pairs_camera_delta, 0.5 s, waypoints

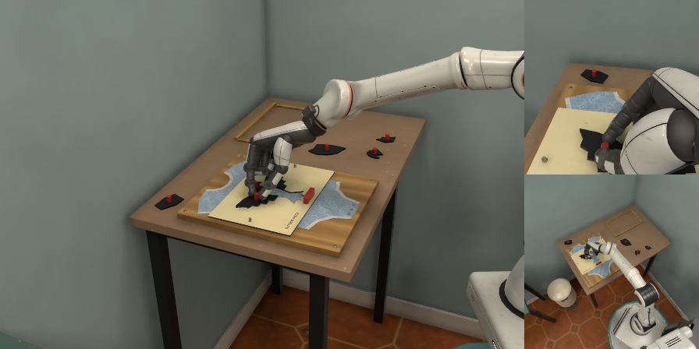R -8 37 1354, -28 96 5, -82 -27 51, 0, tips 23 53 176, 23 82 178, 9 63 96, -14 59 85, -30 57 78. Base. Camera 745, -3 -87 -49

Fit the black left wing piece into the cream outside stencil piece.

position x=-2 y=+5 z=+3 rotation rx=+0.0 ry=+0.5 rz=+0.2 thumb thumb_x=+1 thumb_y=+3 thumb_z=-1 index index_x=+0 index_y=-3 index_z=-1 middle middle_x=+0 middle_y=+0 middle_z=+0 ring ring_x=+0 ring_y=+0 ring_z=+0 little little_x=+1 little_y=+0 little_z=+0 | base forward=+0 left=+0 turn_left=+0.0
